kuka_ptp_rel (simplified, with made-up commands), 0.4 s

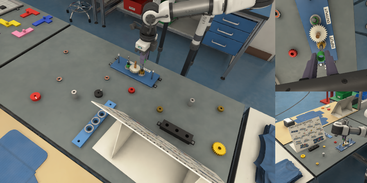R joints -71 106 100 138 86 71 24, 561 16 111, 0 -1 -100, -100 0 0, 18. Torso joints 673. Base. Camera 1132 273 662, -56 -26 -79, -52 85 9

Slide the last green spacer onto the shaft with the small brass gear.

PTP_REL {A1 1.26, A2 -1.59, A3 3.73, A4 -0.24, A5 3.84, A6 -1.35, A7 -1.30}
GRIP(0.1)
